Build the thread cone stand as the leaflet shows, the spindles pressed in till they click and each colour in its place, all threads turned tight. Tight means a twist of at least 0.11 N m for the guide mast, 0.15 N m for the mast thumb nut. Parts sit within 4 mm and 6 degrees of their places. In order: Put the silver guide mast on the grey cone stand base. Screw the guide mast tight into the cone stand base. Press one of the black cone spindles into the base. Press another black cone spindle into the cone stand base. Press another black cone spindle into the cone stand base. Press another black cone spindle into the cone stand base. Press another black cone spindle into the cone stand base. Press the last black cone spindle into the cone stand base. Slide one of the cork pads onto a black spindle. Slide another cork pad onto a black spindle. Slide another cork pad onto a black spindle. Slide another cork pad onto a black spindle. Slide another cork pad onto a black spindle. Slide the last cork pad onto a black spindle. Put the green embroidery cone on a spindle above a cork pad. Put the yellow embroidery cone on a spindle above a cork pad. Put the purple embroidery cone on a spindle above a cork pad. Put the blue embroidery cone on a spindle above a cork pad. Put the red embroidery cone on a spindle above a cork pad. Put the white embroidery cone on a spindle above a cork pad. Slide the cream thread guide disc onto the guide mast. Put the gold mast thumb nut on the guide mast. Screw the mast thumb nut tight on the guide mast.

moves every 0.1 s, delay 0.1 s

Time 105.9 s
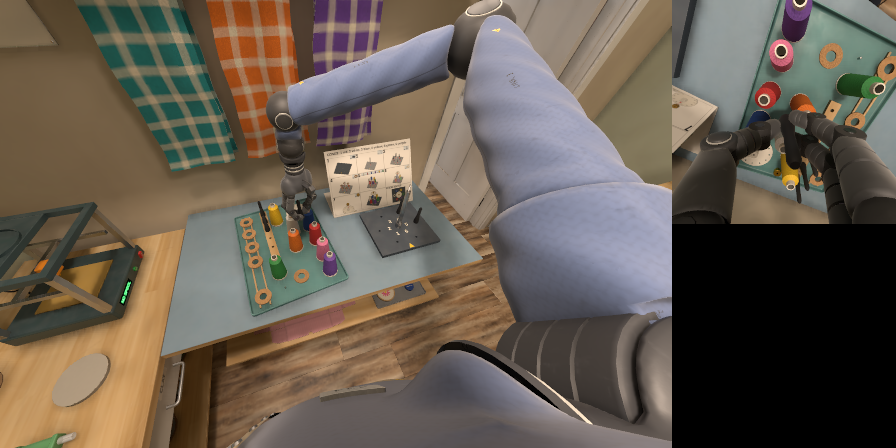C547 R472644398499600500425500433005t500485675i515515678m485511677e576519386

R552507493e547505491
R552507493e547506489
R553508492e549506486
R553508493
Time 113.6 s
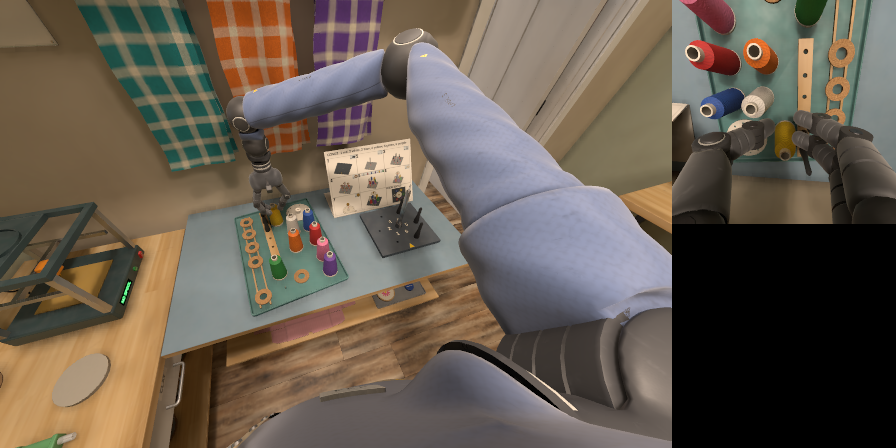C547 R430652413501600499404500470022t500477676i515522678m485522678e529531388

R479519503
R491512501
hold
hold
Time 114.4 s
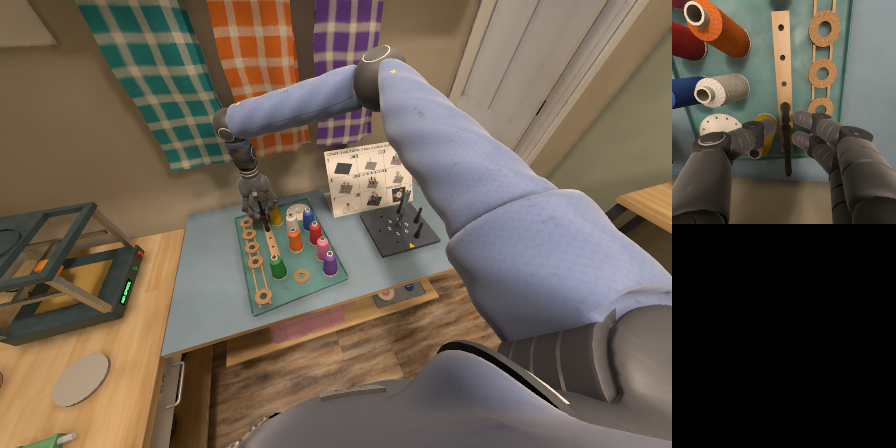C547 R424662414500600499404500471022t500477676i515522678m485522678e522538388

R500537500
R500530498e494519500
R500521498
R499509498
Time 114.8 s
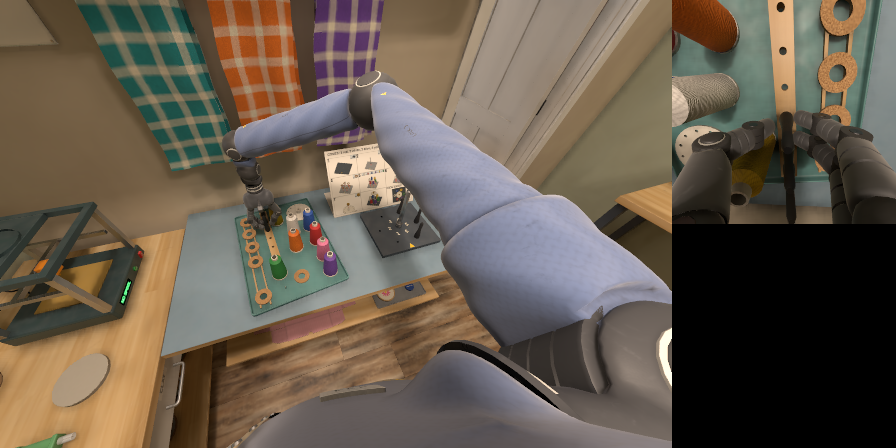C547 R424678414500600499404500471022t500477676i515522678m485522678e520547388

hold
hold
Rt500503500i500497500m500496500
Rt500504500i500496500
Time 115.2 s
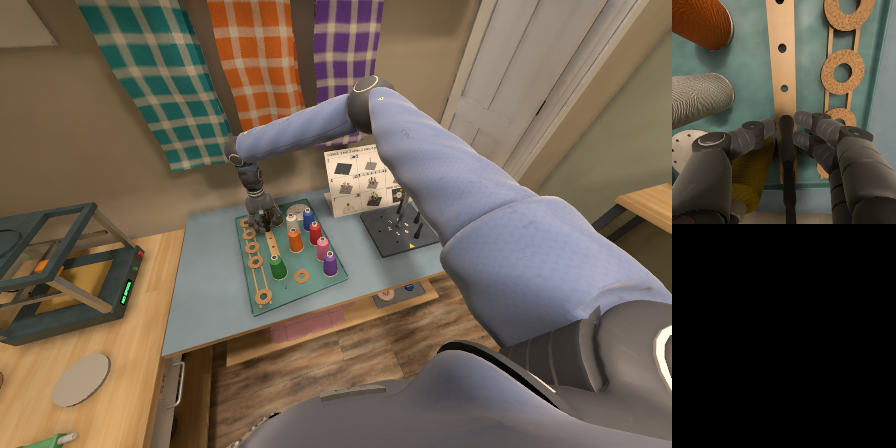C547 R424679414500600500404500471021t500477676i515521678m485521678e520547388

Rt500504500i500496500m500496500
Rt500504500i500496500m500495500
Rt500504500i500496500
Rt500500501i500500501m500499500
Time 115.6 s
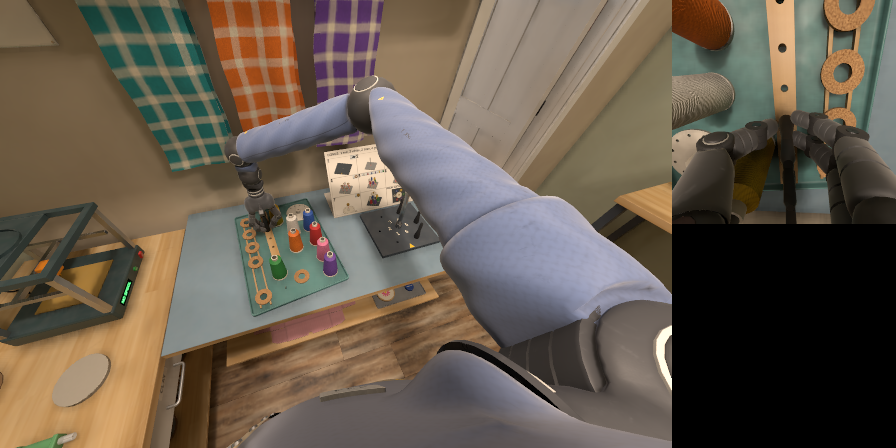C547 R424679414500600500404500471012t500482676i515517678m485517678e520547388

Rt500508497i500494498m500494498
Rt500513494i500490496m500490496
R500496499t500509496i500493497m500493497
R500481499t500509496m500492496
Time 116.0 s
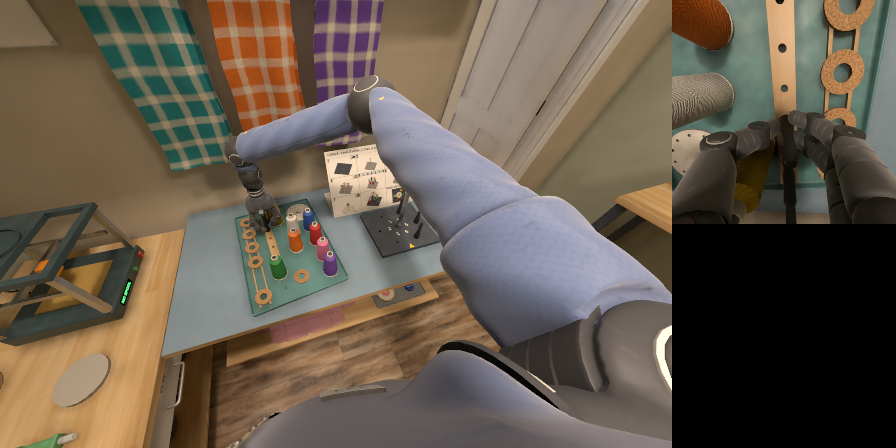C547 R424679414500600500404500471006t500485675i515513677m485515678e520547388

R500463499t500510495i500493497m500490496
R501450499t500512495i500491497m500488496
R504446501t500514494i500490496m500487495e505468498
R512449508500501499500t500517492i500488495m500485494
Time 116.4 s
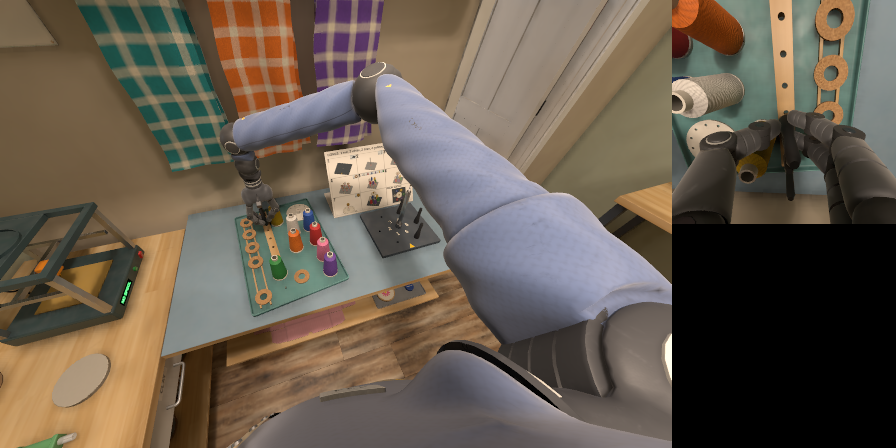C547 R425663414499600500404499471006t500486675i515513677m485515677e525535388

R521457514500502499500t500518491i500488494m500484493e516468498
R533473522499503500500i500487495m500483493e522471499
R542488527499505500500t500518492e528486502
R546500525499505500500e533500504
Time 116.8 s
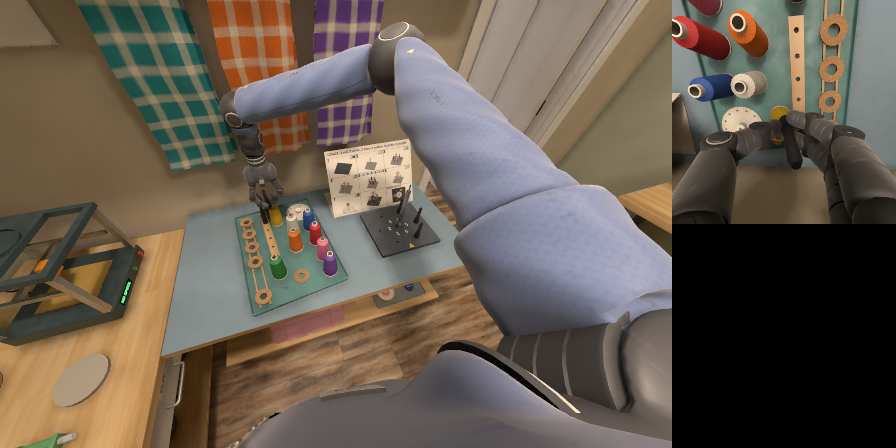C547 R436648423500600500403500474005t500486675i515512677m485515677e536523388

R548506522500505500500e535505504
R550507518500505499500e538506503
R551507513500506499500t500516493i500489496m500484494e540506502
R552507508500506499500e542507501
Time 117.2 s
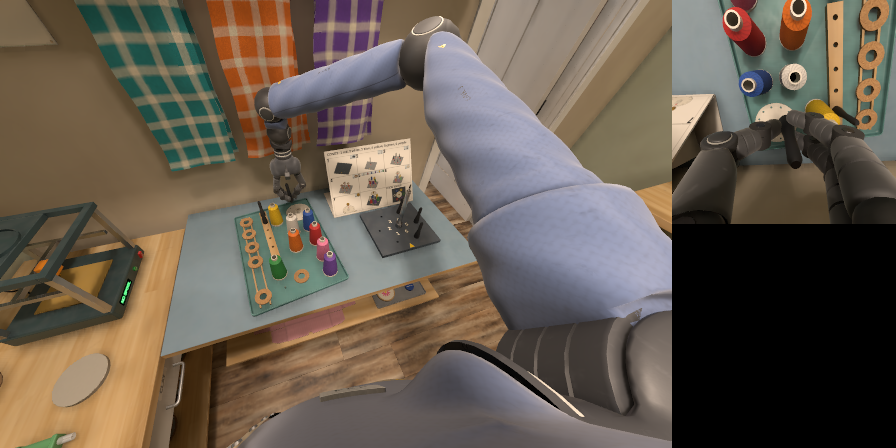C547 R458650431500600499402500482005t500486675i515512677m485515677e553524389

R552507505501505500500e544505499
R553508503500505500500t500514493i500491496m500486494
R553508501500505499500t500513494m500487494
R553508500500505499500i500492497m500487495
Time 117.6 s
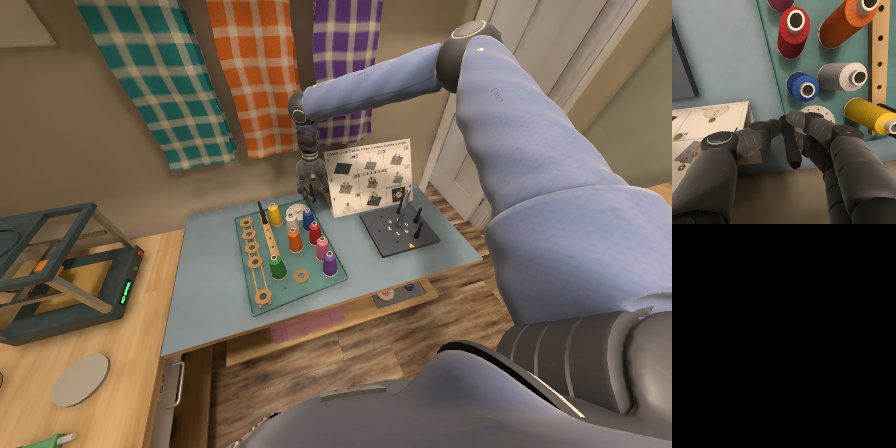C547 R481654434500600500400500490005t500486675i515512677m485514678e573526387

R553508499500505500500m500488495
R554508499500505500500t500512495
R553507499500506500500
R552507499500506499500
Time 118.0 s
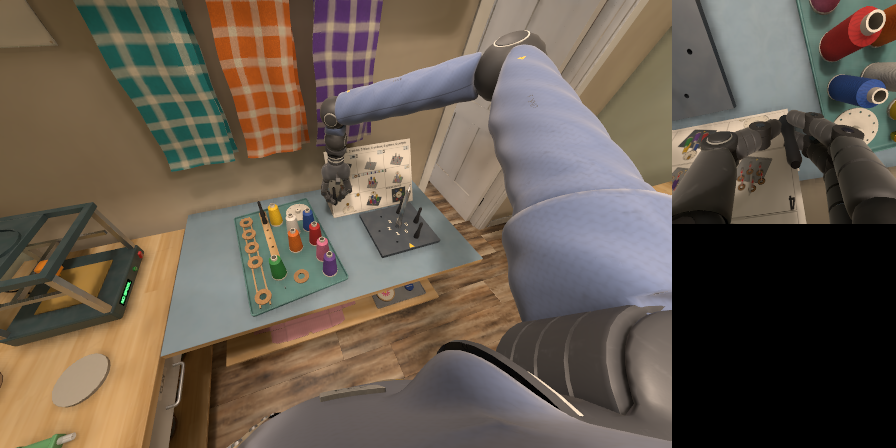C547 R504658434500600500400500498005t500486675i515512677m485514678e594530383

R553508500499505499500
R552508500499505500500e538507486
R553507499500505500500i500493497e539506484
R553507499501505499500t500511495e538507483
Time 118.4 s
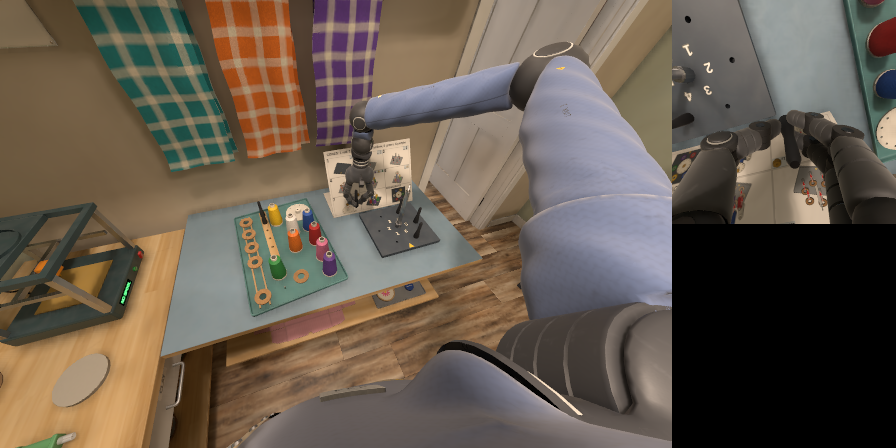C547 R527662434499600499400499506005t500486675i515512677m485514678e612532376

R552507499500505499500e535508483
R544506499500504500500e529508485
R532503499500503500500e520505489
R517501499500502499500
